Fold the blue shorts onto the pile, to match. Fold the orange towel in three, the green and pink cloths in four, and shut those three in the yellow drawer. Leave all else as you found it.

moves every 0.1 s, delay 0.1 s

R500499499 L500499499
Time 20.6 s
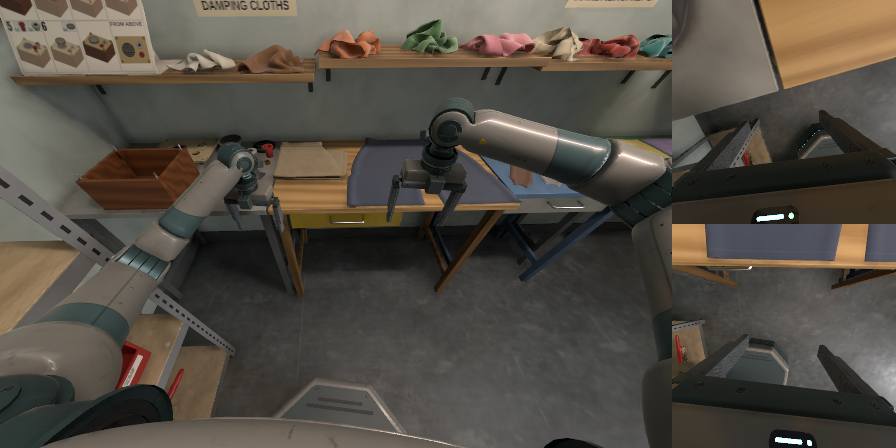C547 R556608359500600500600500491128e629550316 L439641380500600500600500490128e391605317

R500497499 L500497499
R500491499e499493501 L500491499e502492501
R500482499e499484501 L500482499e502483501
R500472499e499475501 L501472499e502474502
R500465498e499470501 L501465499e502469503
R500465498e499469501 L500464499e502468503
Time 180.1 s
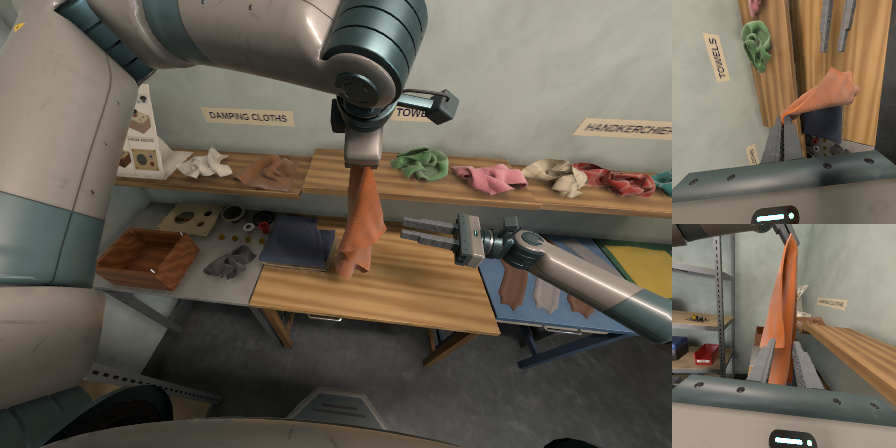C547 R544603349405505530530500595032e657589259 L515556357507575566493567426003e431505341

R496499496499495495505e498498509
R494499493498489491510e497494518
R491499492497485487500
R489500492497484485506
R487500492497483484500
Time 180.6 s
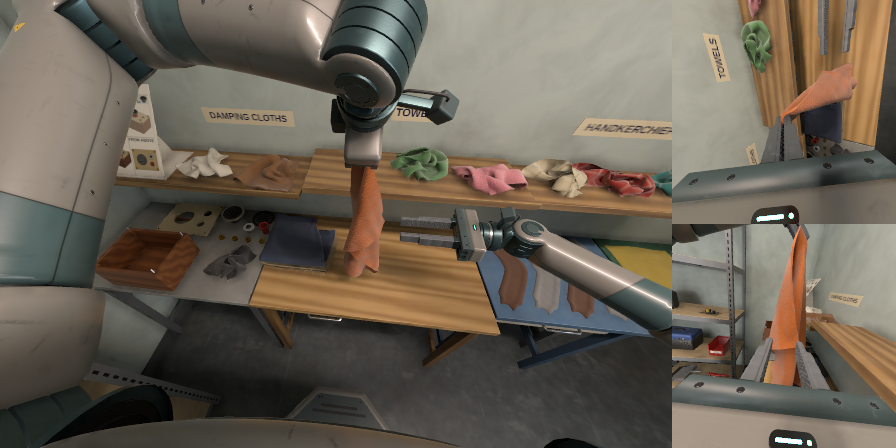C547 R543603347403514519519500598048e656588263 L515556357507574566493567426003e430505341

R486500494497484485500
R482501495498488489500
R478503497499493493500
R473506498
R470508499
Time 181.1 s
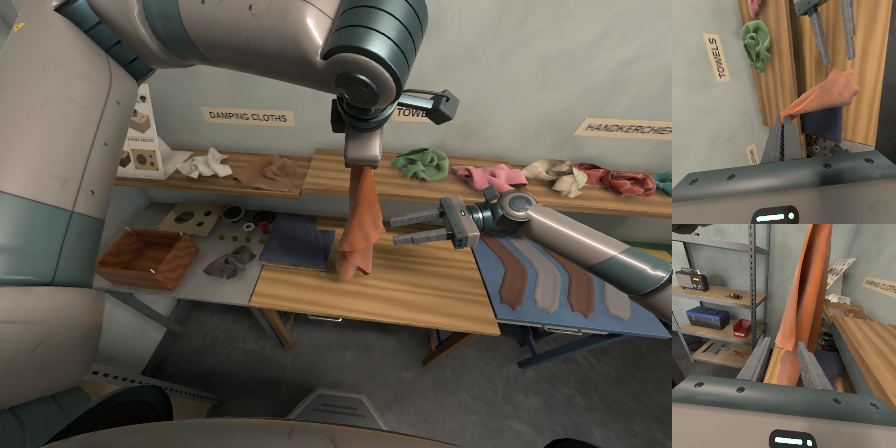C547 R537604345404529502502501600048e653583276 L515556357507575566493567426003e431505341

R472508499
R477506500
R485504499
hold
hold
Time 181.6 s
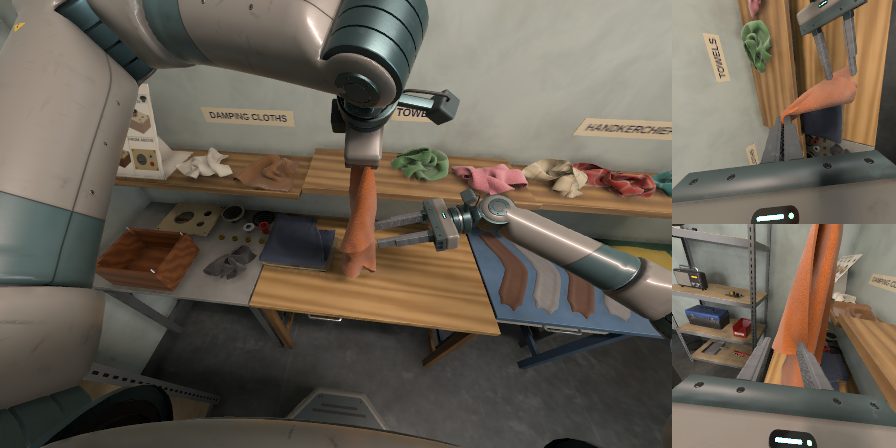C547 R528607345405530501502501600048e649586281 L515556357507575566493567426003e431505341

hold
hold
R499499499500500500484
hold
hold
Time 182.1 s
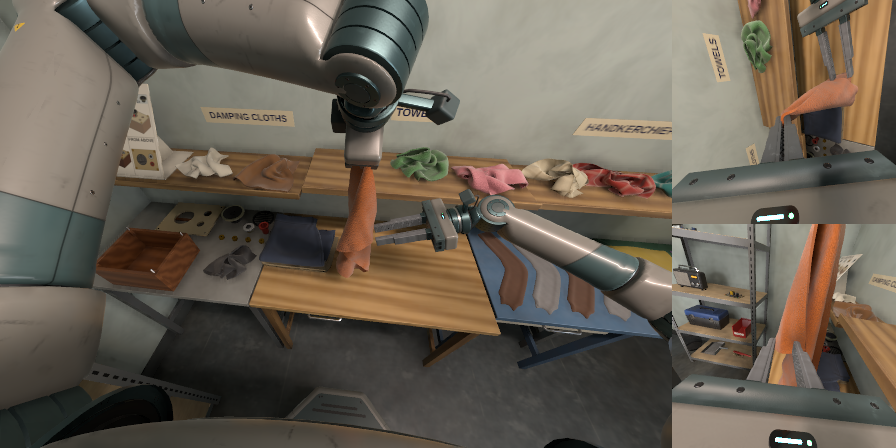C547 R527607345405530502502501600032e649586281 L515556357507575566493567426003e431505341

hold
R498499499500500500484
hold
hold
hold
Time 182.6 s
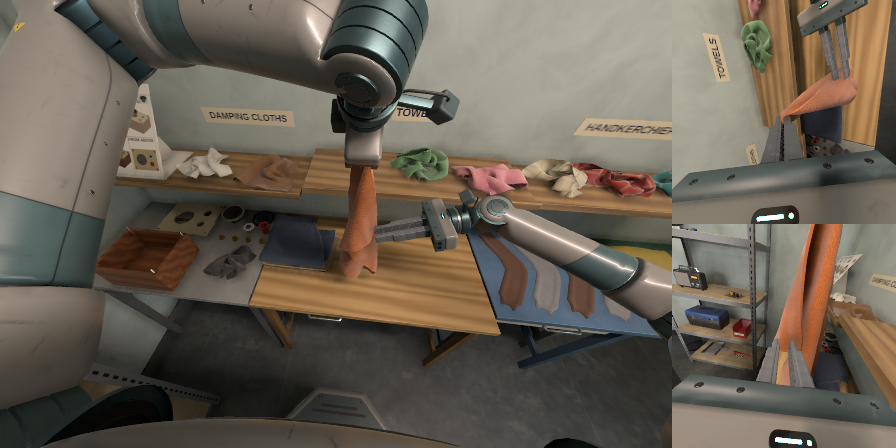C547 R527607345405530501502501600016e649586281 L515556357507575566493567426003e431505341

R499499499500500500484
hold
hold
hold
hold
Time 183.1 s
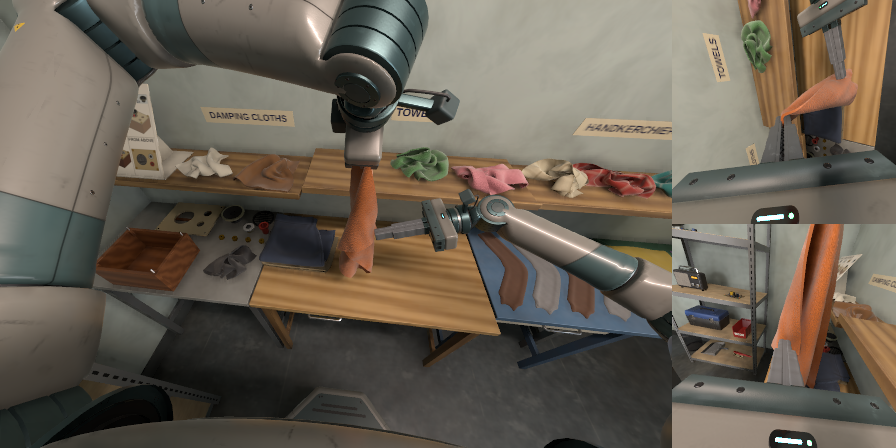C547 R527607346405530501502501600000e649586281 L515556357507575566493567426003e431505341

hold
hold
hold
hold
hold
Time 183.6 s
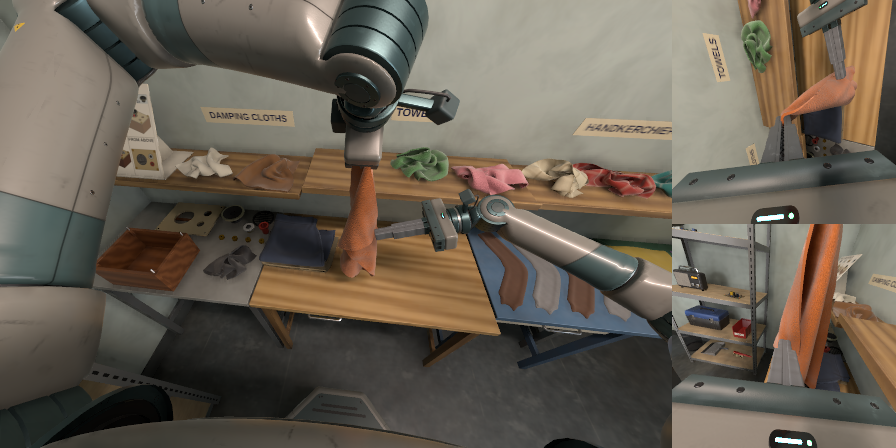C547 R527607346405530501502501600000e649586281 L515556357507575566493567426003e431505341

hold
R507496499e504494498
R516493500
R523491501
R524491501
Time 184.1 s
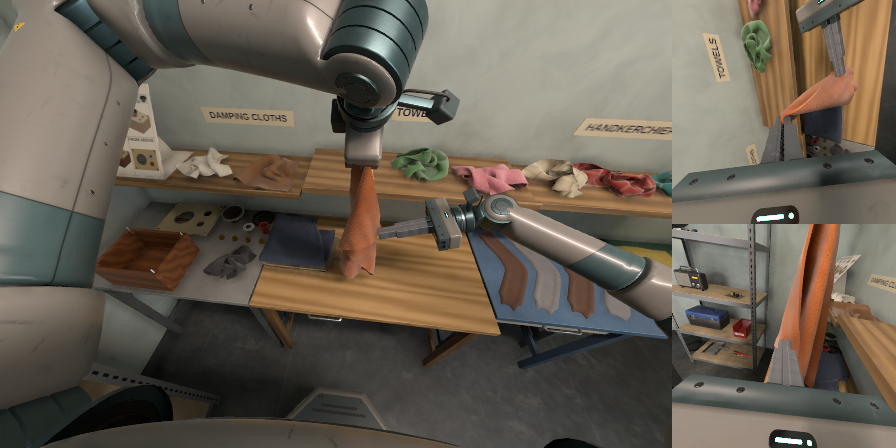C547 R530606346405530502502501600000e650585280 L515556357507575566493567426003e431505341

R523492501
R521493502500500499522
R519493503500498499500
R518493503500495500540
R516494503501493500521
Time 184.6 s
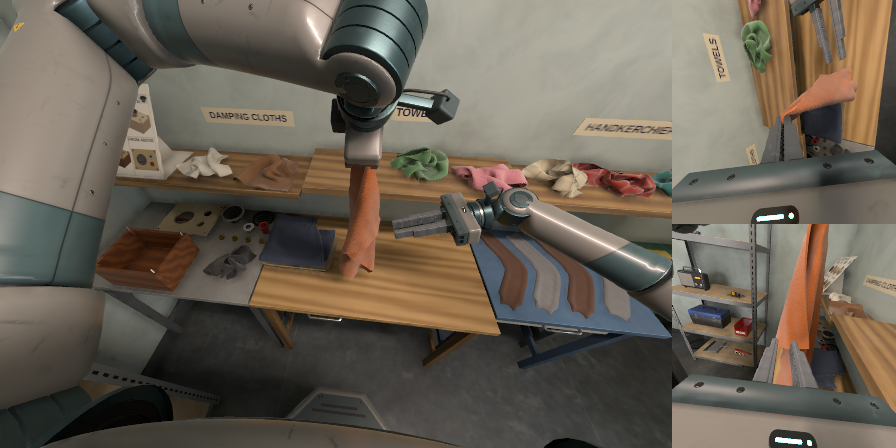C547 R540603347405530501501501600036e653582277 L515555357507574566493567426003e431505341

R514495503500492500525
R513495504501492500500
R511496504500493500500
R507496503500495500500
R503498501
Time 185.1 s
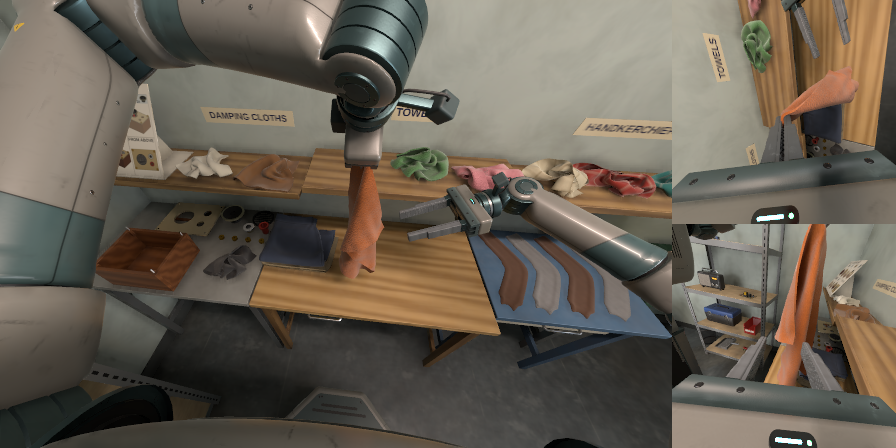C547 R546602349405530491491501600065e651582280 L515556357507575566493567426003e431505341

hold
hold
hold
hold
hold
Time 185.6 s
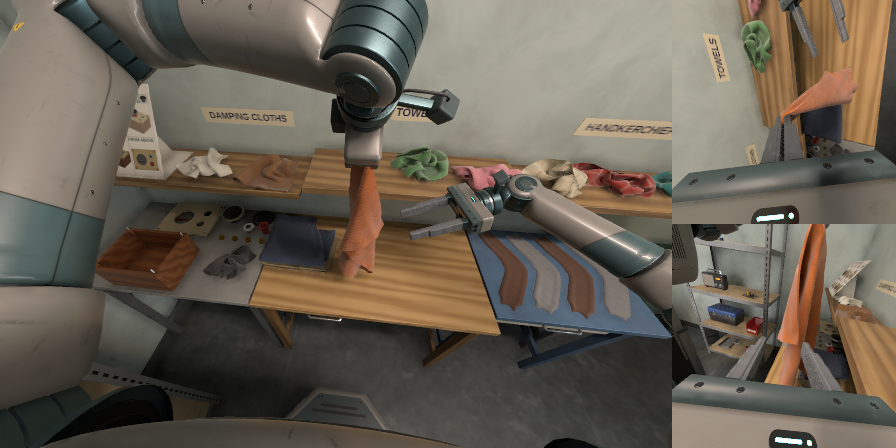C547 R546601349405530490489501599065e651582281 L515555357507575566493567426003e431505341

hold
hold
hold
hold
hold
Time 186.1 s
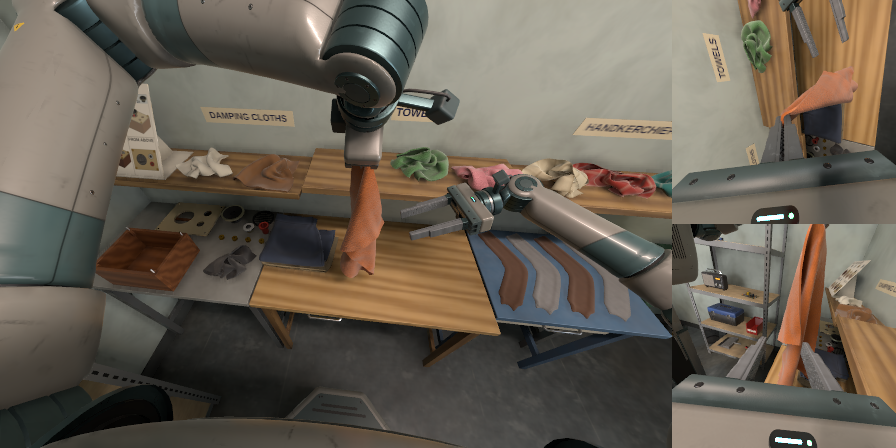C547 R546601349405530490489501599065e651582281 L515556357507575566493567426003e431505341

hold
hold
hold
hold
hold
hold
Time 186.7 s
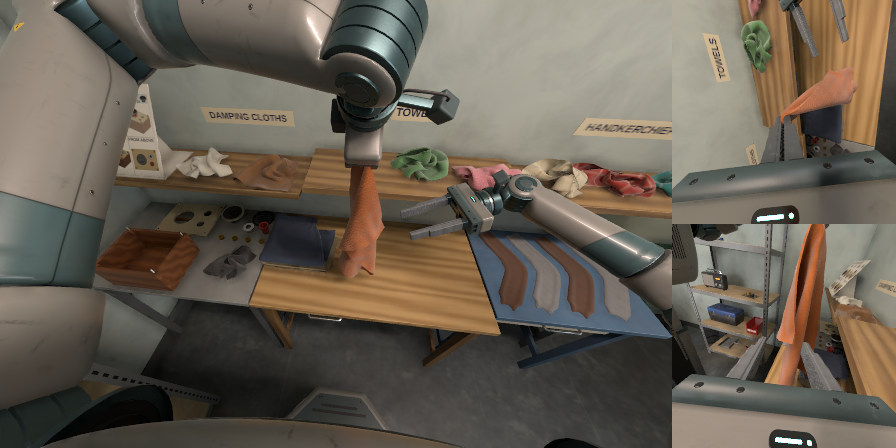C547 R546601349405530490489501599065e651582281 L515556357507575566493567426003e431505341

hold
hold
hold
hold
hold
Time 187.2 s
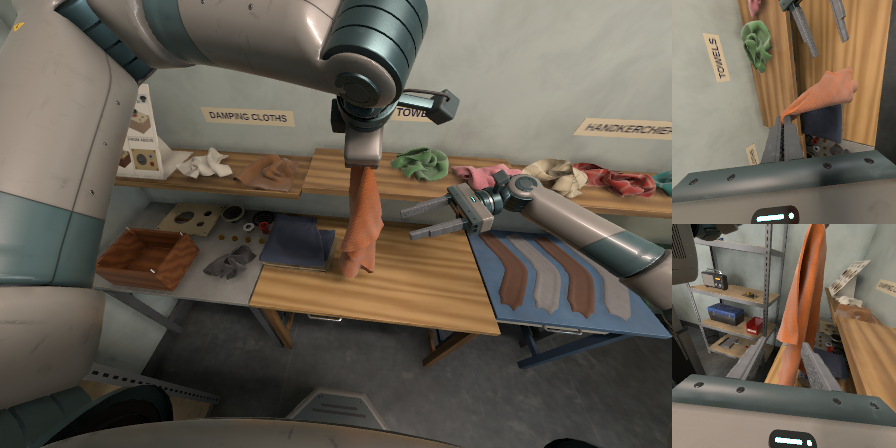C547 R546601349405530490489501599065e651582281 L515556357507575566493567426003e431505341

hold
hold
hold
hold
hold
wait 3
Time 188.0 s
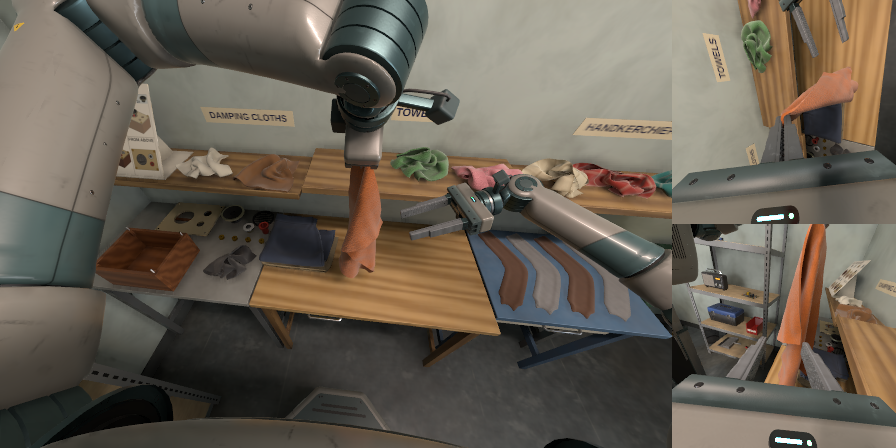C547 R546601349405530490489501599065e651582281 L515556357507575566493567426003e431505341

hold
hold
hold
hold
hold
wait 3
